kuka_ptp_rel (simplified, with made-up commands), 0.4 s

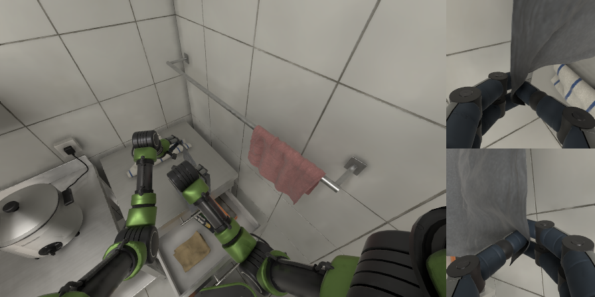R joints -40 16 106 -10 -104 78, 565 19 489, 70 -39 -59, 32 -56 76, 0, tips 0 -3 145, 12 5 148, -12 4 148. L joints -2 27 87 4 -91 -41, 756 128 491, 71 -50 -49, -26 46 -85, 0, tips 0 4 146, 12 -5 148, -12 -5 148. Torso joints 723. Base. Head -8 48. Camera 113 -10 1140, 66 -9 -75, -14 -99 0

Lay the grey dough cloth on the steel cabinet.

R: PTP_REL {A1 4.45, A2 -0.20, A3 -3.15, A4 3.75, A5 1.89, A6 -0.12}
L: PTP_REL {A1 -3.42, A2 2.77, A3 -7.80, A4 -4.02, A5 3.15, A6 2.14}
L: GRIP(0.3)
